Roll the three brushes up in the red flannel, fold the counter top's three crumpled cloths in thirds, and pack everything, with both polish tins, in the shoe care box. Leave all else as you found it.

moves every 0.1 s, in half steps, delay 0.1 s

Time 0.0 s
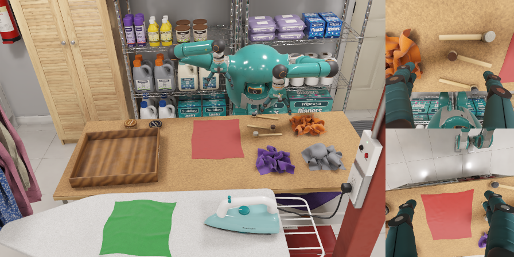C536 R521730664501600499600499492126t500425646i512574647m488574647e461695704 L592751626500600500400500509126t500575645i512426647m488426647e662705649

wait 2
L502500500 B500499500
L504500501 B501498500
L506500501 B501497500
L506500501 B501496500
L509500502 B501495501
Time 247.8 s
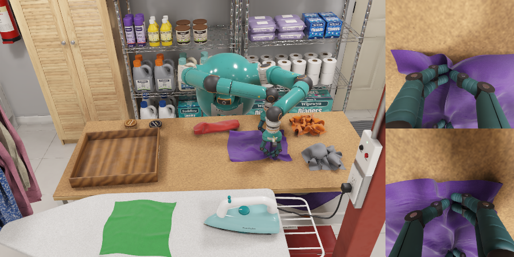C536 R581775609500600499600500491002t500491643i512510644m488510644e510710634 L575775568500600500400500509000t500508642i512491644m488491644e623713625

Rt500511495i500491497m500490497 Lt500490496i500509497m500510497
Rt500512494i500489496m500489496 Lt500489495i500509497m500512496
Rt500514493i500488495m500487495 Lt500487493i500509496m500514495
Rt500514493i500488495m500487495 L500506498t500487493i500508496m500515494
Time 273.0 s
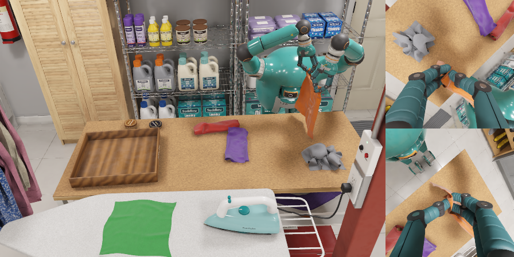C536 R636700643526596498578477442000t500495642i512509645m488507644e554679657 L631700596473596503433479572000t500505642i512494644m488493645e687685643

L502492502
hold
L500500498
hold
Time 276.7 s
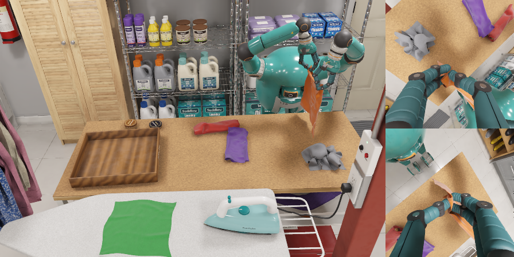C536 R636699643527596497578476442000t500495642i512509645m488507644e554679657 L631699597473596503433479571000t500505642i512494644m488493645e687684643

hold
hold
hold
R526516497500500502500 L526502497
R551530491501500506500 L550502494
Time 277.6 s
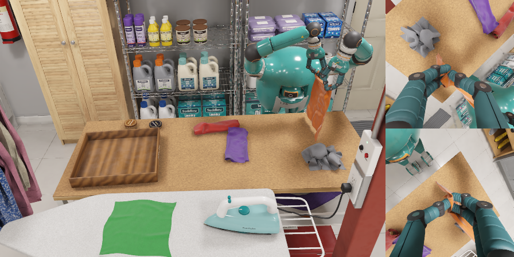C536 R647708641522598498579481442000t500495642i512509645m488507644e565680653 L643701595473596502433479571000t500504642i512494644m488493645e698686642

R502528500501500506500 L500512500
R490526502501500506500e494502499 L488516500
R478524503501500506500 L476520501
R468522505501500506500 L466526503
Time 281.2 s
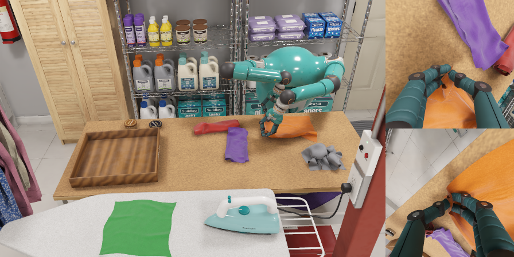C536 R585769647467594503576529442000t500495642i512509645m488507644e530703655 L572769602458591504437468571000t500504642i512494644m488493645e661721636

R488512502 L488514500
hold
hold
hold
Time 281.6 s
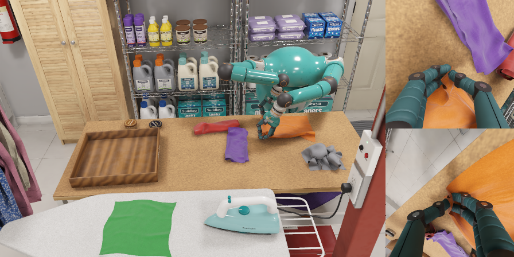C536 R583771647466594503576529442000t500495642i512509645m488507644e529704656 L570771602458591504437468571000t500504642i512494644m488493645e659722636

hold
hold
R508502500 L506502499500500498500
R514504499500500498500 L513504495499500494500
R516506499499500496500 L515504495499500494500
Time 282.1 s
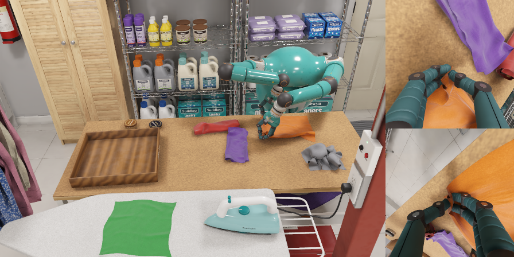C536 R584771647467594503576529443000t500495642i512509645m488507644e530704655 L570771602459591504437469571000t500504642i512494644m488493645e660722636

R514506499499500494500 L513504495501500494500
Rt500509496i500490496m500492497 L510502498t500491495i500508497m500509496
R502500500t500497501i500499499m500501500 L504498499500500498500t500502500i500499500m500500499
R502498500t500486503i500509501m500511502 L500496500t500515503i500488502m500489501
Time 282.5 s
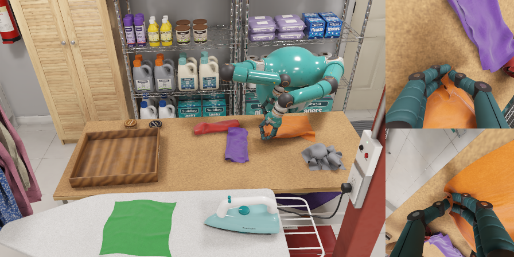C536 R586772647469595503577527442000t500495642i512510645m488507645e531705654 L573772601463593504436471571000t500505642i512494645m488493645e660722636

R502496500t500488503i500506501m500509502 L500496500t500511503i500491502m500492501
R500496500t500482503i500514502m500516502e501490504 L500496500t500518503i500483502m500484502
R500496500t500494501i500505501m500506501 L500496500t500506501i500494501m500494501
R500496500t500489500i500511500m500511500 L500496500t500511500i500489500m500489500
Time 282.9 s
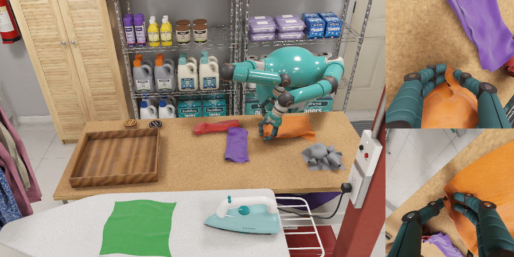C536 R587772647469595503577527442022t500479646i512518647m488519647e531703655 L573771601463593504436471571021t500520645i512482647m488482646e660721636

R500492500i500508500 L500492500t500508500i500492500m500492500
R500476500500496492500m500507500 L502474500501494494500
R500460500501492485500t500497500 L504454499501490485500
R496454501502490481500 L506448499503490483500
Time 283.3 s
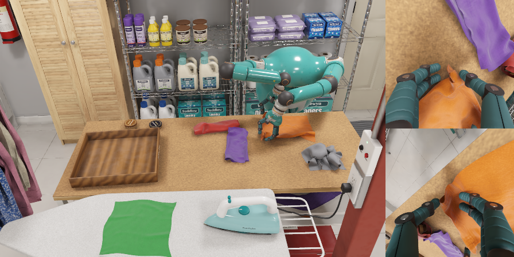C536 R587768647473596502579524444038t500472645i512527647m488527647e528702658 L574767601466594503433473569038t500528646i512473647m488473647e656718639

R496456501502488481500 L510454498503488483500
R496460499501486485500 L515458495503482485500
R491464498500482492500 L520462496501476487500
R485466499501480494500 L525466495502474489500
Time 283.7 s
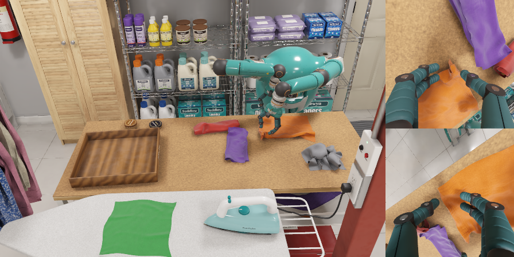C536 R586758647485599501587514453039t500471645i512527647m488528647e522701665 L576757600477597502423480560039t500529646i512472647m488473647e648712645

R479468498501482494500 L529468494502474489500
R471470498502482491500 L535470493501474487500
R463470498502482491500 L539470492501472487500
R456472497501482494500 L545472491504472489500
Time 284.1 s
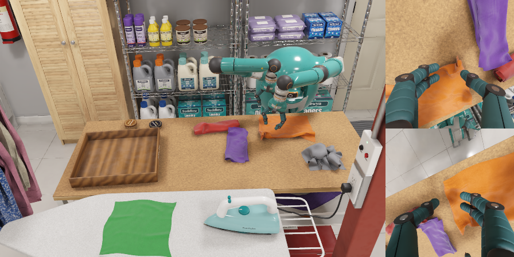C536 R581751646491600500594509466039t500471645i512527647m488528647e515701673 L584750599485599499411487543039t500529646i512472647m488473647e649708645

R453474498501480494500 L551476491504474489500
R448476497503480493500 L557480490501474487500
R442480496503482493500 L561482489501474487500
R436484495501482494500 L565486488504474489500
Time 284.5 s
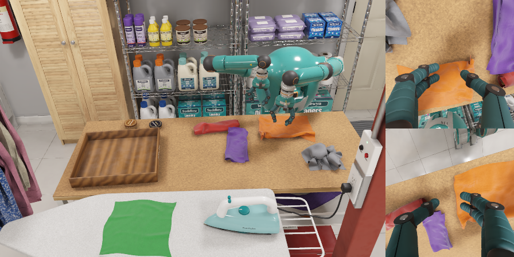C536 R570746645496600500598504480039t500471645i512527647m488528647e508704683 L595745597494600499403494524039t500529646i512472647m488473647e657704642

R438486495501482494500 L563490489504476489500e540480487
R463492498501488496500 L539496492503484493500
R487498499
hold
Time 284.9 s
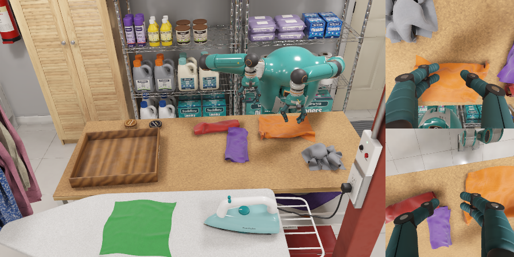C536 R560743645500600500600500490039t500471645i512527647m488528647e504706691 L606743595500600500400500509040t500529646i512472647m488473647e663701641

L500500500
hold
hold
R507500482t500504500i500496500m500495500 L509500504500486500500t500504500i500496500m500496500
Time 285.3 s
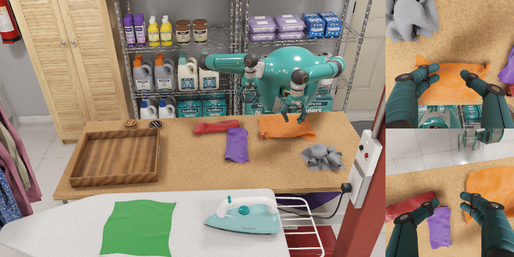C536 R560743644500600500600500490039t500471645i512527647m488528647e505706691 L606743595500600500400500510040t500529646i512472647m488473647e663701641

R511502463t500503499i500497499m500497499 L520502508500472500500t500511500i500489500m500488500
R513504454t500510497i500492498m500491498 L526504509500468500500m500489500
R513506456t500502500i500498500m500498500e516492468 L524506509500468500500
R512506459t500508499i500494499m500494499 L522506510500466500500
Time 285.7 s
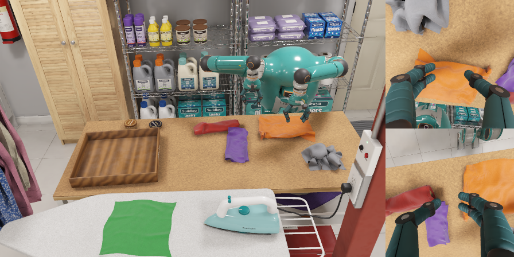C536 R563744635500600501600500490027t500478644i512522646m488522646e508705683 L611744597500600500401500484060t500539646i512462647m488462647e671699638

R512506461t500498502i500501501m500501501 L522508510500466500500
R512510461t500503500i500497500m500497500 L522508510500468500500
R510510461t500496501i500502501m500502501 L522510508500468500500
R509510463 L522510508500466500500
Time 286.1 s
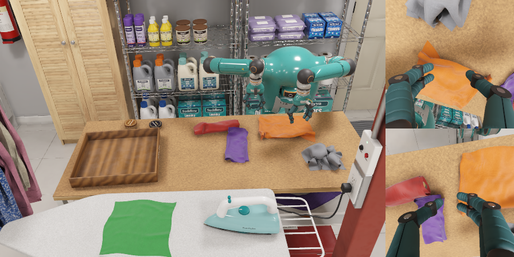C536 R565746627500600501600500490025t500479645i512521646m488521646e511705676 L615746598500600500407500463061t500540646i512462647m488461647e679697637

R509512465 L522510508500466500500
R511512465 L520512508500468500500
R511512467i500501500m500501500 L520514508500468500500
R510512469 L520512508500466500500
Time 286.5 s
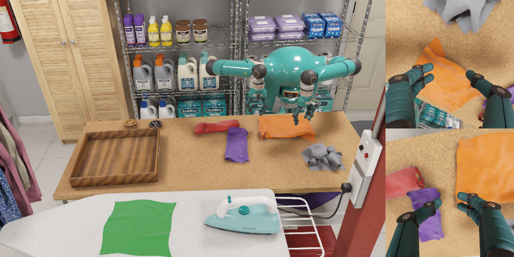C536 R568749619500600500600500490029t500476645i512523647m488522647e515706671 L621749600500600499421500438061t500540646i512462647m488461647e686697636

R508512470 L520512506500466500500
R508514470 L520514506502468500500
R508514472 L520514506502468500500
R508514472 L518514507500468500500
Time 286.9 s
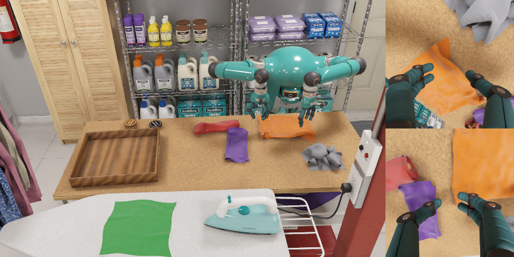C536 R569751613500600500600500490030t500476645i512523647m488523647e518707666 L624751602500600500437500422061t500540646i512462647m488461647e691696636

R509516474e513500485 L518514507500468500500
R507516476 L518516507500466500500e519492504
R507516476 L516516507500466500500
R507520476 L516518507500468500500
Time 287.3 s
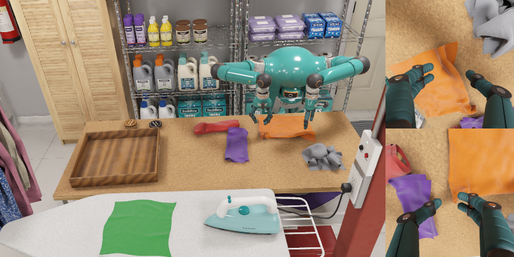C536 R571755607500600500600500490030t500476645i512523647m488523647e521707662 L628755603500600500461500408061t500540646i512462647m488461647e695695637

R508522478 L516522507500468500500
R506522480 L517524505500466500500
R506524480 L515524505500468500500
R507526482 L513526505500468500500
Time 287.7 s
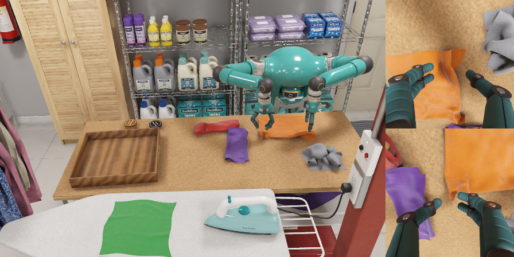C536 R573760603500600500600500490030t500476645i512523647m488523647e523710659 L632760604500600500482500402061t500540646i512462647m488461647e699695637

R505524485 L513524503500470500500
R502516489 L509514502500480500500
R501506496
R500500500 L500500500
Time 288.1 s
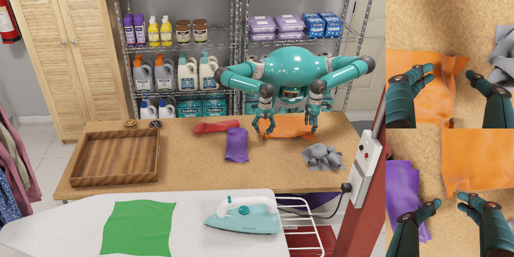C536 R573763600500600500600500490030t500476645i512523647m488523647e524711657 L633763605500600500498500400061t500540646i512462647m488461647e701696637

hold
hold
R500510500 L503520504
R498520500 L506538509
R498524500 L506542509
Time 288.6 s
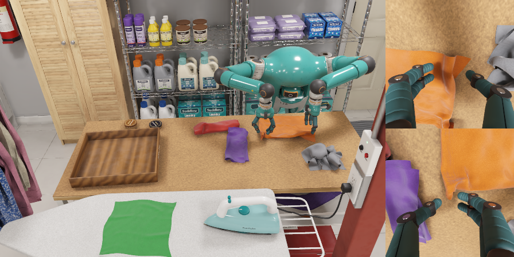C536 R573765600500600500600500490030t500476645i512523647m488523647e524712657 L634767606500600500497500400061t500540646i512462647m488461647e701697636

R500522500 L503532505
R500518500 L502526502
R500516500 L502522502
R500514500 L500518500
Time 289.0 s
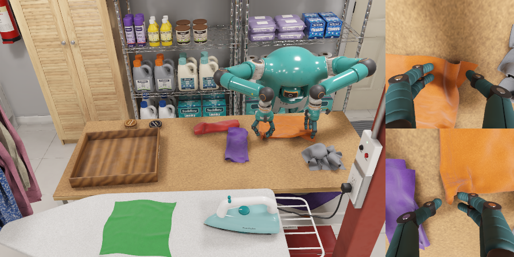C536 R573769600500600500600500490030t500476645i512523647m488523647e523714657 L635773607500600500497500400061t500540646i512462647m488461647e702700635

R500512500 L500512500
hold
hold
hold
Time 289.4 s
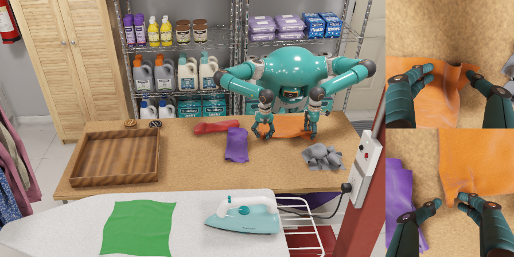C536 R573771600500600500600500490030t500476645i512523647m488523647e523714657 L635774607500600501497501400061t500540646i512461646m488461646e702700635

Ri500499500m500499500
Rt500505499i500496499m500495499 Li500499500
Rt500502500i500497500m500496500
Rt500504499i500496499m500496499
Rt500510497i500492498m500492498 Lm500499501
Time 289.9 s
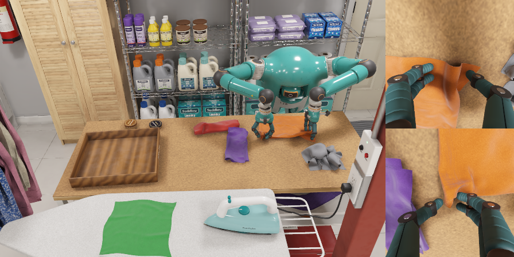C536 R573771600500600500600500490024t500479645i512520646m488519646e523714657 L635774607500600501497501400061t500540646i512461646m488461646e702700635

Rt500501500i500499500m500499500
Rt500506499i500495499m500495499 Li500499501
Rt500512496i500490497m500489497
Rt500519491i500484494m500484494 Lt500501500
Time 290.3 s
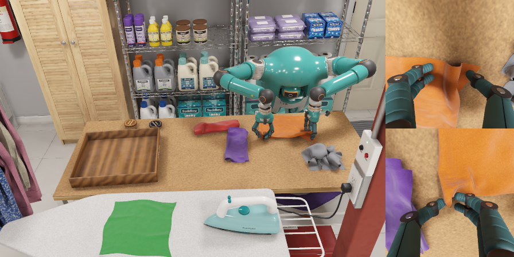C536 R573771600500600500600500490010t500486643i512514645m488513645e523714657 L635774607500600501497501400061t500540646i512461647m488461647e702700635

Rt500517492i500485495m500485494
Rt500511495i500489496m500489496
Ri500490497 Lm500499500
Rt500510496i500489496
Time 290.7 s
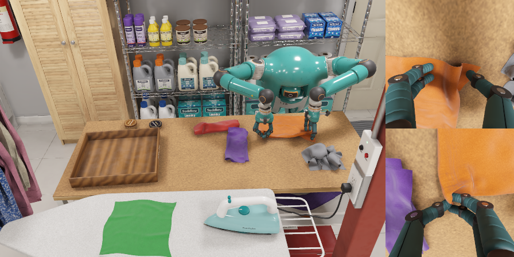C536 R573771600500600500600500490000t500495640i512508644m488503642e523714657 L635774607500600501497501400062t500540646i512461647m488461647e702700635

Rt500511495m500493497
R500496498i500488495m500492497 Lt500502500i500496500m500496500
R498490498t500512495
R499486496i500487495 Lt500504500i500492500m500493500
R499484496t500512494m500491496 Lt500505500m500492500
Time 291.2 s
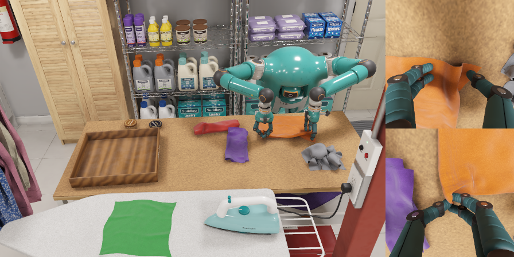C536 R573769600500600500600500490000t500496641i512509645m488503643e524714657 L635774606500600500497500400064t500542645i512460646m488460646e702700635

R499484496t500513493i500485494m500490495 Lt500507500i500489500m500489500
R499484494 Lt500507500i500489500m500489500
R499484494e506488499 Lt500508500i500486500m500488500
R499486494 Lt500507500i500488500m500490500e498494502
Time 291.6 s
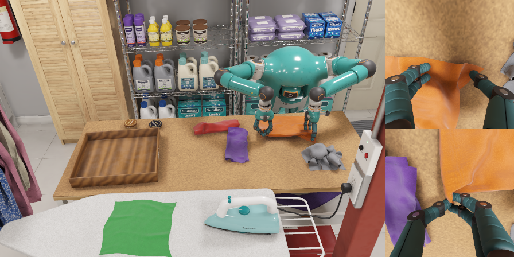C536 R573766599500600500600500490000t500496641i512508645m488503643e524712656 L635774606500600500497500400079t500549646i512454646m488452646e702700635

R499486494m500490495 L502506502t500508500i500486500m500488500
R499488494 Lt500506499m500491499
R498488492 Lt500507499i500488499m500490499
R498488492 Li500489499m500496499
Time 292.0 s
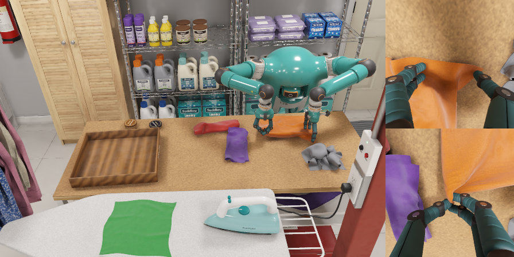C536 R572762597500600500600500490000t500495641i512508645m488503643e525711656 L635774606500600501497501400098t500558645i512445647m488440646e702700635

R499488494t500514493 Li500487498m500501500
R498490492 Lt500500501m500504501
R498490492i500485493m500489495 Lt500501501i500489499m500501501
R498492492i500484493 Lt500501501i500493499
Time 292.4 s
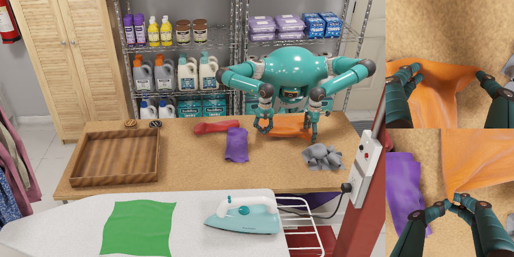C536 R572760596500600500600500490000t500496642i512508645m488503644e527710655 L635774606500600500497500400106t500560645i512433645m488441646e702700635

R498494492t500514492 L502504500t500503501i500501501m500497501
R498494492m500488494 Lt500504500i500506501
R500494492t500515492 Lt500507499i500504501m500493500
R500496490 Lt500507499i500502501m500493500
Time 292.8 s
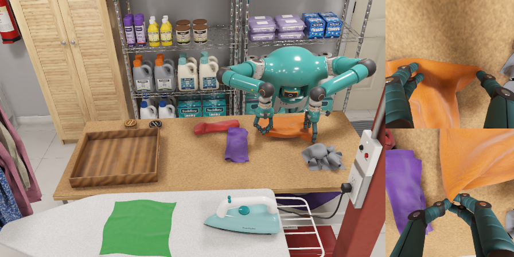C536 R572759594500600500600500490000t500496642i512508646m488503644e528710655 L635774606500600500497500400108t500563646i512436646m488440647e702699635

R498498490 Lt500508499i500498501m500489499
R498498492i500483492 Lt500503500m500489499
R499500494 Lt500500501m500490498
Lt500498501m500493498
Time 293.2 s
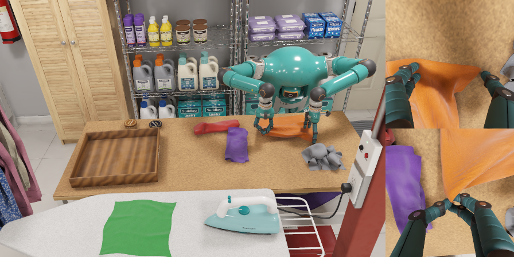C536 R572758593500600500600500490000t500496642i512508646m488503644e529710654 L635774606500600501497501400119t500569645i512435647m488430647e702700635

hold
Lt500499500i500498500m500503501
Lm500505501
Li500497499
Lm500503500
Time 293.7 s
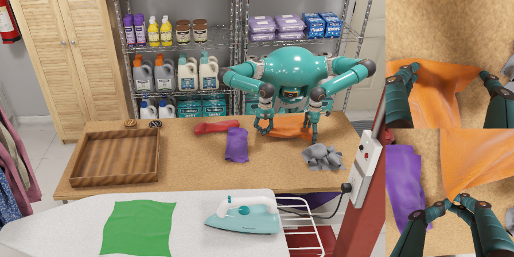C536 R572759593500600500600500490000t500496642i512508646m488503644e529710654 L635774606500600501497501400117t500567646i512435647m488431646e702700635

hold
L500494502498502500500t500493500i500507500m500508500
L500476502498506500500t500489500i500512500m500513500
L500462500498510500500t500489500i500512500m500513500
L498464500500510500500t500492500i500512500m500512500
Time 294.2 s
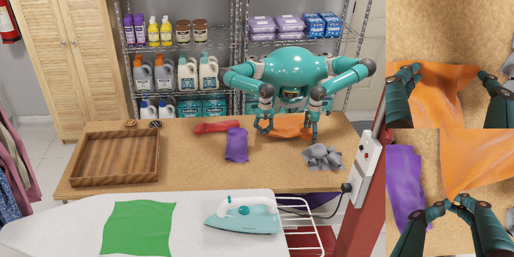C536 R572759593500600500600500490000t500496642i512508646m488503644e529710654 L635771606500600500494500400101t500560646i512442647m488441646e703698636

L498474500500514500500t500495500i500512500m500513500
L498486498500524500500t500496500i500512500m500513500
L499492496500532500500t500494500i500512500m500512500
L500496498500534500500t500492500i500512500m500512500
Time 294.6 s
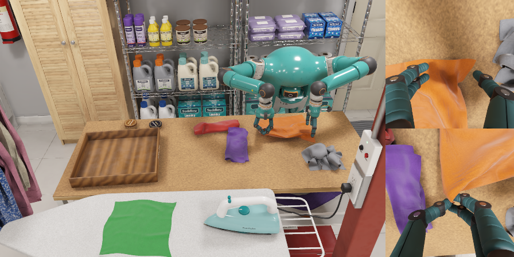C536 R572759593500600500600500490000t500496642i512508646m488503644e529710654 L635766606500600500477500403078t500552646i512457647m488457646e703697636

L498494498500534500500t500491500i500512500m500512500
L497496496500536500500t500491500i500512500m500512500
L499496496500536500500t500491500i500512500m500512500
L499496496500534500500t500490500i500505500m500506500
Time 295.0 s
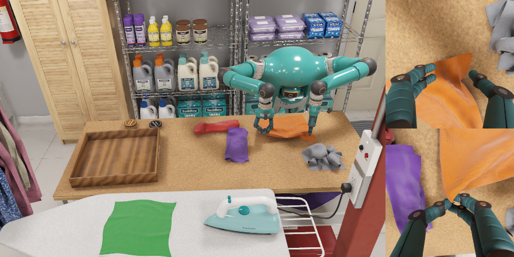C536 R572759593500600500600500490000t500496642i512508646m488503644e529710654 L634765606500600500454500411057t500543646i512469647m488469646e703699635

L499496494500534500500t500488500i500505500m500505500
L499498494500534500500t500488500i500504500m500504500
L499498494500534500500i500501500m500500501
L497496495500534500500t500494498i500507499m500506499
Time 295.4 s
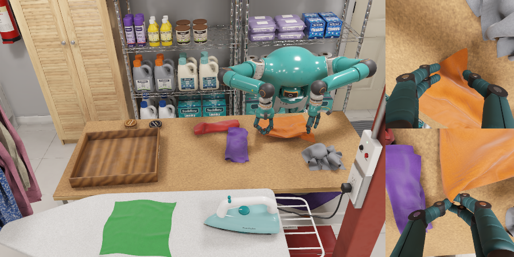C536 R572759593500600500600500490000t500496642i512508646m488503644e529710654 L634764604500600500433500426037t500530646i512476647m488476646e703700635

L497496495500534500500t500496500i500501500m500501500e494500499
L498498492500534500500t500495499i500504499m500504499
L498498492500534500500t500489497i500506498m500507498
L499498494500534500500t500499500i500499500m500499500
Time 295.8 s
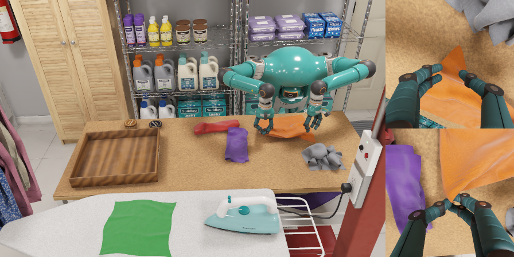C536 R572759593500600500600500490000t500496642i512508646m488503644e529710654 L634764603500600500414500448026t500523645i512480646m488479646e702701634

L499498494500534500500
L498498492500534500500
L498500492500534500500
L499500494500534500500
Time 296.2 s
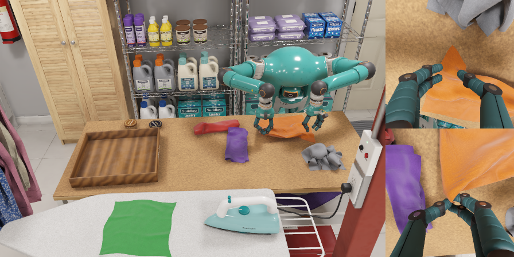C536 R572759593500600500600500490000t500496642i512508646m488503644e529710654 L633763601500600500404500472029t500524645i512478646m488478646e701703634

L497500495500534500500
L497500495500534500500
L499500494500534500500
L499500494500534500500
